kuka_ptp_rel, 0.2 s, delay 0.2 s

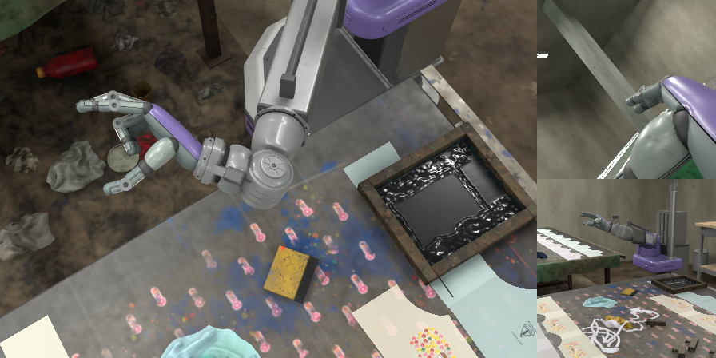R joints -44 103 271 74 87 -28, 752 373 418, 98 -20 7, -21 -90 38, 93, tips 15 -10 122, 24 103 119, 6 105 123, -9 32 78, -19 32 71. Torso joints 459. Camera 770 835 1217, -21 -34 -92, -84 54 -1

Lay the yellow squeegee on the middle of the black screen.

PTP_REL {A1 1.03, A2 -0.71, A3 -6.4, A4 -1.19, A5 -8.88, A6 0.94}
